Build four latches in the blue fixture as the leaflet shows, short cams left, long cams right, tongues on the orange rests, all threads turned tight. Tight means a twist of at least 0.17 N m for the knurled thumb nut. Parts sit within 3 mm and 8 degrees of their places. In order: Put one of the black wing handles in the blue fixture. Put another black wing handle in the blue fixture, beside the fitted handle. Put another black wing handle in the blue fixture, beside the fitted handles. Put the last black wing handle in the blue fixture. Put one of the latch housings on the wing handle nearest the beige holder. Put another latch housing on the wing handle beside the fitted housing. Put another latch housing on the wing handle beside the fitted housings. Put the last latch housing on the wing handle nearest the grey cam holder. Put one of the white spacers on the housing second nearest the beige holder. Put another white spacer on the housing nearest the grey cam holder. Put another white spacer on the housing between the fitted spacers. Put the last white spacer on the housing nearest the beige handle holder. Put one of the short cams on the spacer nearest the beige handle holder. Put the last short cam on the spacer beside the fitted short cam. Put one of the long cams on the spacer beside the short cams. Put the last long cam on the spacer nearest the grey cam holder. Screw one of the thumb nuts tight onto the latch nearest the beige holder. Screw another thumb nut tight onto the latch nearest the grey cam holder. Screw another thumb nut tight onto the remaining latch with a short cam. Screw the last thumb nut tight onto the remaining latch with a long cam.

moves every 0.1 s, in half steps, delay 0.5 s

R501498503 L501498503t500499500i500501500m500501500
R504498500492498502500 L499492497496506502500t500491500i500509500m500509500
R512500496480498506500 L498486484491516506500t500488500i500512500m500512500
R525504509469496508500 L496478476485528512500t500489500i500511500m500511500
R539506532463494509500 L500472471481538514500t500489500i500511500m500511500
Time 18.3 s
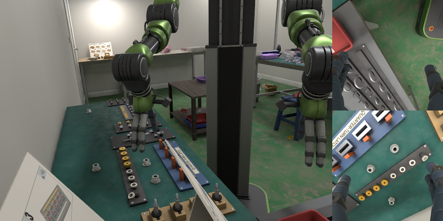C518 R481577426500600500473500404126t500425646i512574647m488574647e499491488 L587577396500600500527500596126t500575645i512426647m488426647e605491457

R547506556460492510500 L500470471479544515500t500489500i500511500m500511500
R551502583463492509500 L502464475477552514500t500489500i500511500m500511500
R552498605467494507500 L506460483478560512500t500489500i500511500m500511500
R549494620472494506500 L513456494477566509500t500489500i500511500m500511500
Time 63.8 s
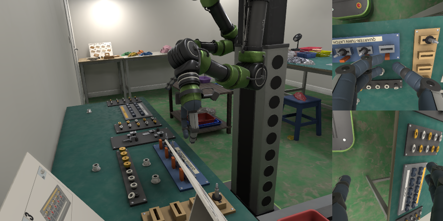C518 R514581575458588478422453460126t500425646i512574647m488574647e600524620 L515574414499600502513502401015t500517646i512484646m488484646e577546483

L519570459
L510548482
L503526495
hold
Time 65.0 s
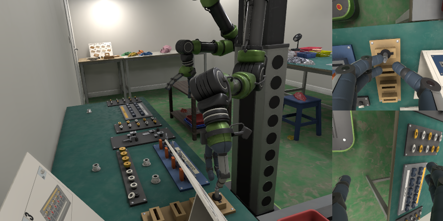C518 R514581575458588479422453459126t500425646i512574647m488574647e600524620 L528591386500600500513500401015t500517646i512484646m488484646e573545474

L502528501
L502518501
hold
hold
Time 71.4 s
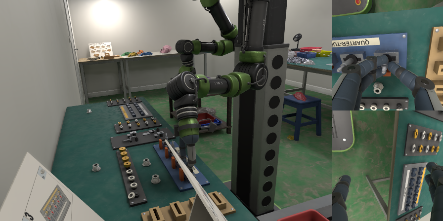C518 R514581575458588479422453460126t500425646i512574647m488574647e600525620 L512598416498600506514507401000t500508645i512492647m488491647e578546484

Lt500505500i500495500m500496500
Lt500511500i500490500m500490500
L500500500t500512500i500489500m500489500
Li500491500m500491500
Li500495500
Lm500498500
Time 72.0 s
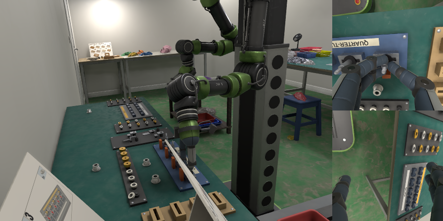C518 R514581575458588479422453460126t500425646i512574647m488574647e600524620 L512599416498600506514507401000t500508645i512491646m488491646e578546484

Lt500501500
L502488501
L502468501
L494442501500504500500
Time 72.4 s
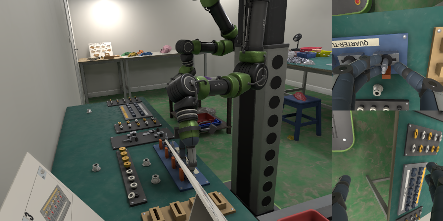C518 R514581575458588479422453460126t500425646i512574647m488574647e600525620 L512599416498600506514507401022t500520645i512481646m488481646e578546484

L482422502500512500500
L454422502500532500500
L419436504498556499500
L392472505498572499500
L384518505498576499500
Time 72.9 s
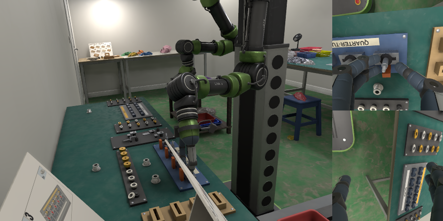C518 R514581575458588479422453460126t500425646i512574647m488574647e600525620 L512598416498600506514507401025t500521645i512479646m488480646e578546484

L401560506500566500500
L426588504499548502500
L456592503499530502500
L479576502
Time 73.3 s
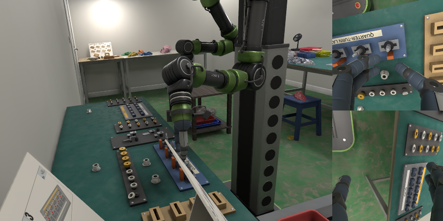C518 R514581575458588479422453460126t500425646i512574647m488574647e600525620 L506586417500600506498506400025t500521645i512479646m488480646e574546481

L493552503500506503500
hold
L502510501
hold
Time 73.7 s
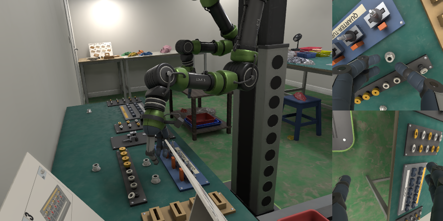C518 R513581575458588479422453459126t500425646i512574647m488574647e600524620 L488592417503600505460506409025t500521645i512479646m488480646e566544477

hold
hold
L502510501
L502522501498500499500
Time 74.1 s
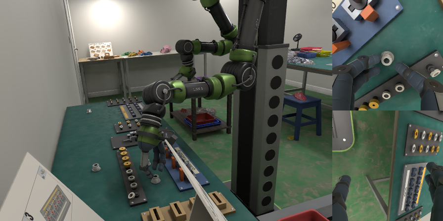C518 R514581575458588479422453459126t500425646i512574647m488574647e600524620 L485602418503600505454506412025t500521645i512479646m488480646e565544476

L502530501
L502528501
L502520501
L502508501
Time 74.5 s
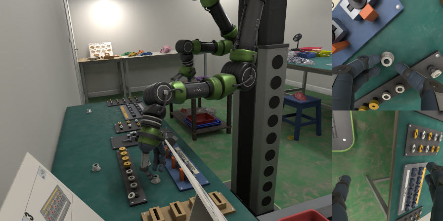C518 R514581575458588479422453460126t500425646i512574647m488574647e600524620 L485603418502600505454506411025t500521645i512479646m488480646e565544476

hold
hold
Lt500496500i500503500m500504500
Lt500495500i500504500
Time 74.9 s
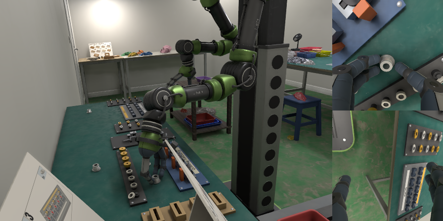C518 R514581575458588479422453460126t500425646i512574647m488574647e600525620 L485608418503600504454505411025t500521645i512479646m488480646e564544476

Lm500504500
Lt500495500i500504500m500504500
Lt500495500i500504500m500504500
Lt500495500i500504500m500504500
Lt500501500i500504500m500499500
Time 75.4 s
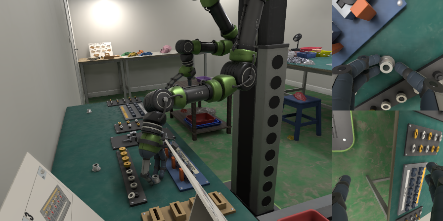C518 R514581575458588479422453460126t500425646i512574647m488574647e600525620 L485608418503600504454505411022t500520645i512480646m488481646e565544476

Lt500497498i500501499m500503499
Lt500492497i500504498m500506498
Lt500491497i500504498m500506498
Lt500494498m500504499
Lt500494497i500505498m500505498
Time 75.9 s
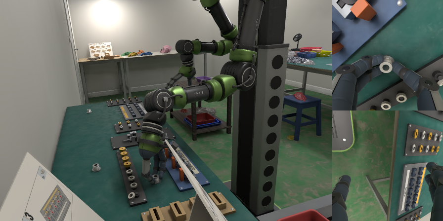C518 R514581575458588479422453460126t500425646i512574647m488574647e600524620 L485608418503600504454505411013t500515646i512485647m488484647e565544476

hold
Lt500493497
L502496501
L502480501i500506498
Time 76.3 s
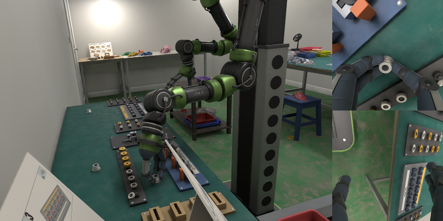C518 R514581575458588479422453459126t500425646i512574647m488574647e600525620 L485608418503600504454505411011t500513645i512485646m488486646e565544476

L503456500m500506498
L510426500499496502500
L520402499500490500500
L540392501500480500500t500492497
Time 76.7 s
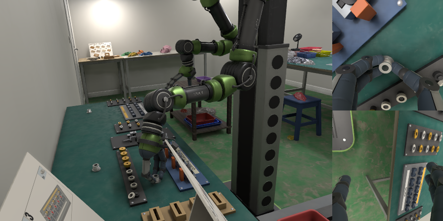C518 R514581575458588479422453460126t500425646i512574647m488574647e600525620 L485608418503600504454505411010t500513645i512485646m488486646e565544476

L559396500500468500500t500491497i500507498m500507498
L586424499500454500500
L603456499502444501500i500508497m500507497
L606492498503440500500
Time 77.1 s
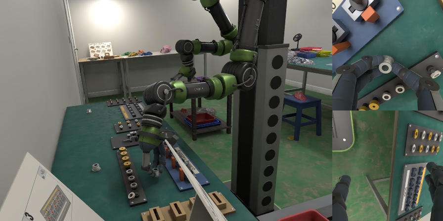C518 R513581575458588479422453459126t500425646i512574647m488574647e600525620 L486601418503600504455505411010t500513645i512486646m488486646e565544477

L594518498501446498500
L567534498501462498500
L537536499498478499500
L516524501
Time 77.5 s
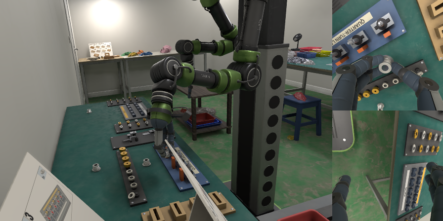C518 R514581575458588479422453459126t500425646i512574647m488574647e600525620 L496585417501600504473504404010t500513645i512485646m488486646e570545479

L504512501
hold
L502500501501500498500
hold
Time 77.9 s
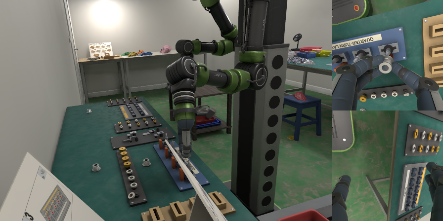C518 R514581575458588479422453460126t500425646i512574647m488574647e600525620 L511587417499600505501505400010t500513645i512486646m488486646e577546484

hold
hold
L500500500502500501500
L501504498503500502500
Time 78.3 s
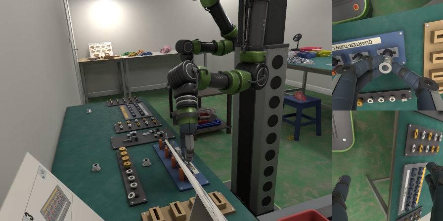C518 R514581575458588479422453460126t500425646i512574647m488574647e600525620 L512590417500600505504505400010t500513645i512486646m488486646e579546485

L502508497505500503500
L501510498
L501512498
L500512500
L502512501
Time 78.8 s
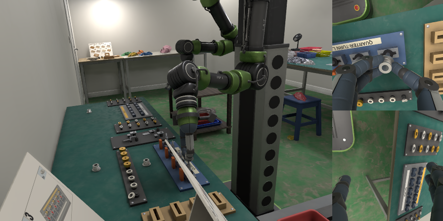C518 R514581575458588479422453459126t500425646i512574647m488574647e600524620 L512590417500600506504506400010t500513645i512486646m488486646e578546484

L502512501
L502514501
L500514500
L500514500
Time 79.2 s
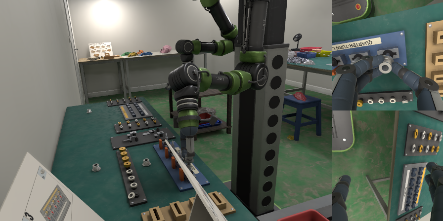C518 R514581575458588479422453459126t500425646i512574647m488574647e600524620 L512592417499600508504508400010t500513645i512486646m488486646e578546484

L500512500
L502512501
L502512501
L502514501
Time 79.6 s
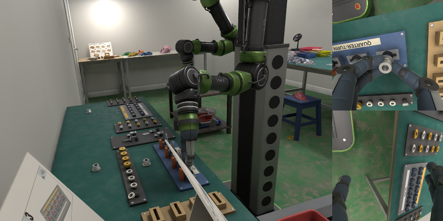C518 R514581575458588479422453460126t500425646i512574647m488574647e600524620 L512594417499600508504508400010t500513645i512486646m488486646e579546484

L502514501499500502500
L502514501
L500512500
L500512500
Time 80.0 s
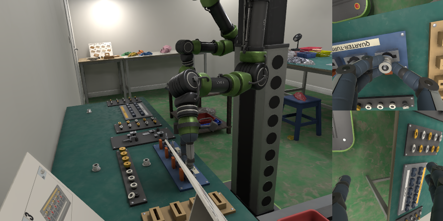C518 R514581575458588479422453460126t500425646i512574647m488574647e600525620 L512596417499600508504508400010t500513645i512486646m488486646e579546484

L502512501
L502510501
hold
L502498501
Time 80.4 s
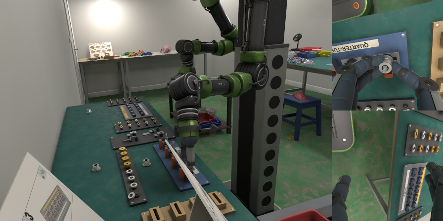C518 R514581575458588479422453460126t500425646i512574647m488574647e600525620 L512599417498600507504507400010t500513645i512486646m488486646e579546485

hold
hold
L500500500
hold
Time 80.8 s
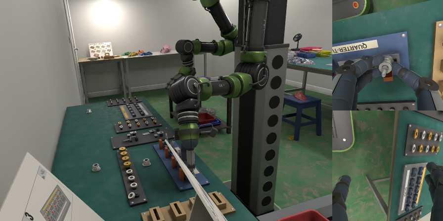C518 R514581575458588479422453460126t500425646i512574647m488574647e600524620 L512601417498600507504507400010t500513645i512486646m488486646e579546485

hold
Lt500493497m500506498
Lt500497499i500503499m500503499
Lt500501500i500499500m500499500
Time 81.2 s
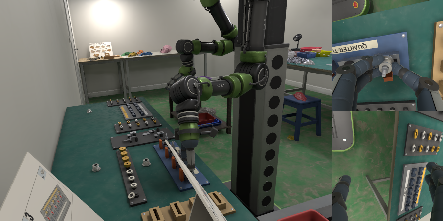C518 R514581575458588479422453459126t500425646i512574647m488574647e600525620 L512601417498600507504507400010t500513645i512486646m488486646e579546485

Lt500502500i500498500m500498500
Lt500503500i500497500m500497500
Lt500504500i500496500m500496500
Lt500506500i500494500m500494500
Lt500505500m500497500
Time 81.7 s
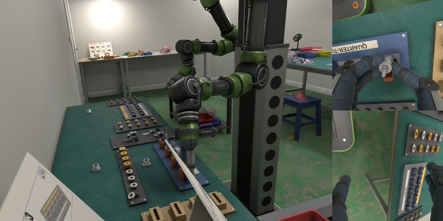C518 R514581575458588479422453460126t500425646i512574647m488574647e600524620 L512601417498600507504507400011t500513645i512486646m488486646e579546485

Lt500504500i500498500
hold
Li500500501
L500484500m500499501
L499464502
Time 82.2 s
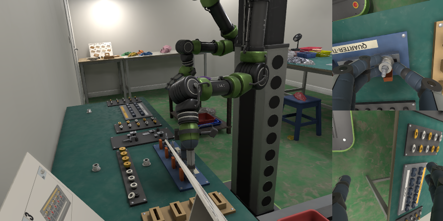C518 R514581575458588479422453460126t500425646i512574647m488574647e600525620 L512601417498600507504507400020t500518645i512481646m488481646e579546485

L494442505500504500500
L485432514500512500500
L458444532498528499500
L428466554498548499500
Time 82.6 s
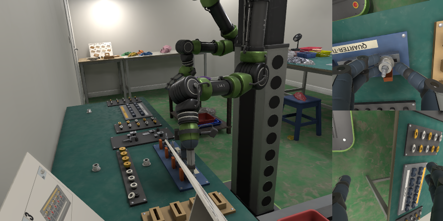C518 R514581575458588479422453460126t500425646i512574647m488574647e600525620 L512601417498600507504507400026t500522645i512479646m488480646e579546485

L405486573498562499500
L394496582498568499500
L394508582498568499500
L392520581499566502500
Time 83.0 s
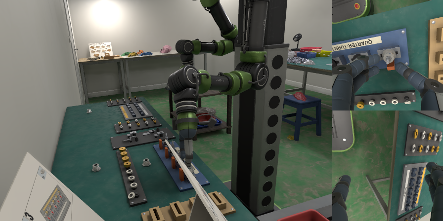C518 R514581575458588479422453460126t500425646i512574647m488574647e600525620 L510592418498600507500507400026t500522645i512479647m488478647e579546485

L405542573499558502500
L416558564500548503500
L443564546500534503500
L466556528500520503500
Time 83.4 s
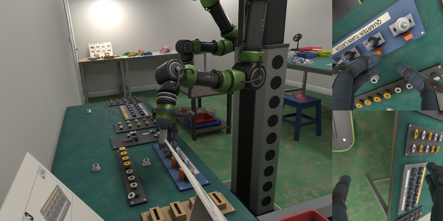C518 R514581575458588479422453460126t500425646i512574647m488574647e600525620 L492589431502600505461506408026t500522645i512479647m488478647e574546483

L486538512
L498520503
hold
L503502500500500500500
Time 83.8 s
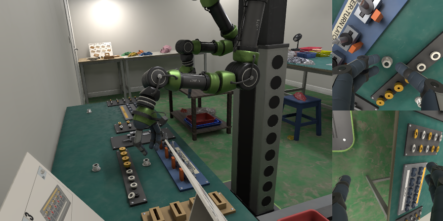C518 R514581575458588479422453460126t500425646i512574647m488574647e600525620 L479596442504600504437505422026t500522645i512479647m488478647e569545483

hold
hold
hold
hold
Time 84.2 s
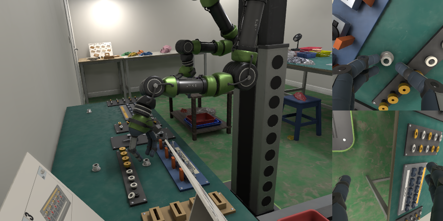C518 R514581575458588479422453460126t500425646i512574647m488574647e600524620 L476603444503600504432505426026t500522645i512479647m488478647e567545483

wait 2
L502510501
L503522502
L503530502
L502528501
L502518501
hold
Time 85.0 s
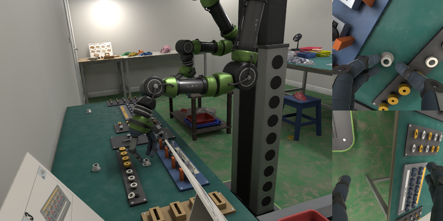C518 R514581575458588479422453460126t500425646i512574647m488574647e600525620 L476603444503600504432505426026t500522645i512479647m488478647e567545483

L502502501
hold
hold
hold
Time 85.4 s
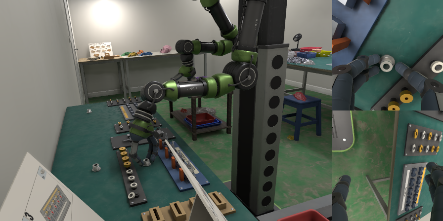C518 R514581575458588479422453460126t500425646i512574647m488574647e600525620 L476608444504600504432505426026t500522645i512479647m488478647e568545483

Lt500496501i500506500m500506500
hold
Lt500496500i500506499m500506499
Lt500494500i500506500m500506500
Lt500494500i500506500m500506500
Lt500497500i500501500
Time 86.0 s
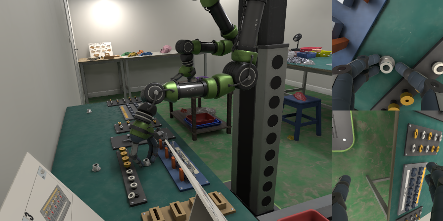C518 R514581575458588479422453460126t500425646i512574647m488574647e600525620 L476608444504600504432505426026t500522645i512479647m488479647e568545483

Lt500496498i500503498m500503498
Lt500492496i500506497m500506497
Lt500490495i500507497m500508496
Lt500493497i500505498m500507497
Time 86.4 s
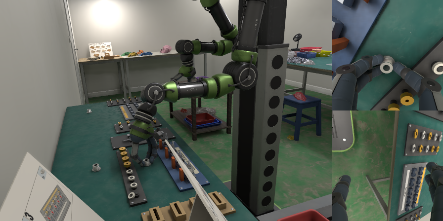C518 R514581575458588479422453460126t500425646i512574647m488574647e600525620 L476608444504600504432505426015t500517646i512485647m488485647e568545483

hold
hold
hold
hold
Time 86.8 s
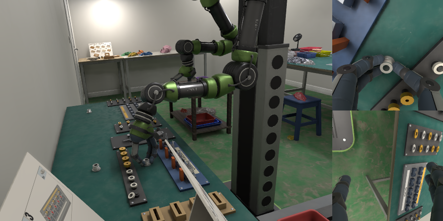C518 R514581575458588479422453460126t500425646i512574647m488574647e600525620 L476608444504600504432505426013t500515645i512486646m488485647e568545483

L503488500
L503466500
L508436499500498500500
L518406495500492500500
L539392490500484500500
L560392484500472500500t500494498i500506498m500507498
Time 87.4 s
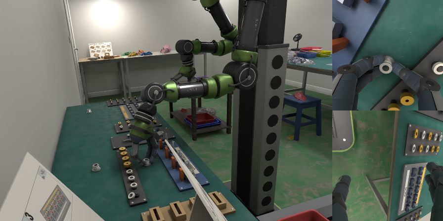C518 R514581575458588479422453460126t500425646i512574647m488574647e600525620 L476608444504600504432505426011t500514645i512487646m488486646e568545483

L583412475500460500500t500493497m500508497
L604444470500450500500t500492497i500507498
L613478467501444498500m500508497
L612510469501444498500
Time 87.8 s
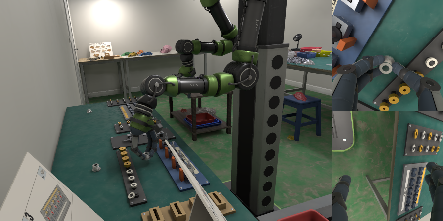C518 R513581575458588479422453460126t500425646i512574647m488574647e600525620 L478597444503600504434505425011t500514645i512487646m488486646e570545483

L589530474501454498500i500507497
L558538484498470499500
L529532491498484499500
hold
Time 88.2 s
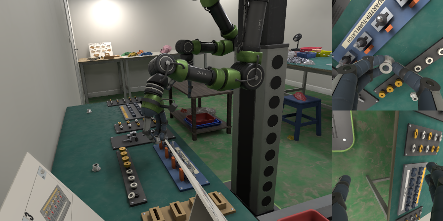C518 R514581575458588479422453460126t500425646i512574647m488574647e600525620 L489584440502600504450504414010t500514644i512487646m488486646e575546485

hold
L502502501
hold
hold
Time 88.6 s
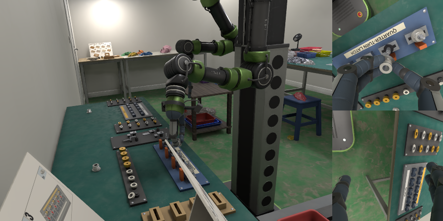C518 R514581575458588479422453460126t500425646i512574647m488574647e600525620 L505587436500600505475505403010t500514644i512487646m488487646e584546489

hold
hold
L500500500504500501500
L501504498508500503500
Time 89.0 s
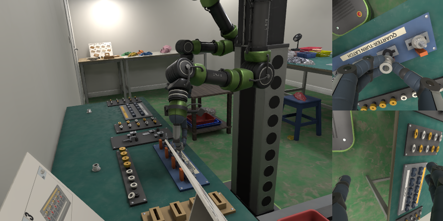C518 R514581575458588479422453460126t500425646i512574647m488574647e600524620 L506590435501600505478505403010t500514644i512487646m488487646e585546489

L501508498508500503500
L501510498505500503500
L500512500
L502512501
L502514501
L502514501
